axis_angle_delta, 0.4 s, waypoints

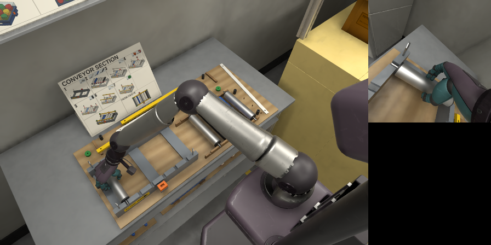R 520 409 76, 2 -9 -100, -1 100 -9, 42, tips 15 18 124, 24 75 125, 7 76 126, -10 43 57, -22 41 52. Base. Camera 8 420 1130, 44 -33 -83, -61 -79 -1

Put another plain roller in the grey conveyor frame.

position: 0.1 -0.1 1.8; gripper: 4.1; thumb: 0.0 0.1 0.0; index: 0.0 -0.1 0.0; middle: 0.0 0.0 0.0; ring: 0.0 0.0 0.7; little: 0.0 -0.1 0.6
base: 0.0 0.0 0.0
